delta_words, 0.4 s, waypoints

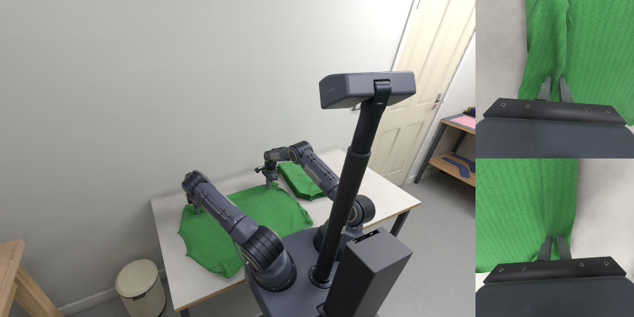R 188 994 1202, 0 100 0, -44 0 90, 14. L -233 995 990, 1 100 0, 44 0 -90, 15. Base. Camera 1016, 0 55 84, 100 1 0

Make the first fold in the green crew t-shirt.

R left 2 away 4 tipaway 0 close 11 L left 3 away 4 tipaway 0 close 11 B500500500
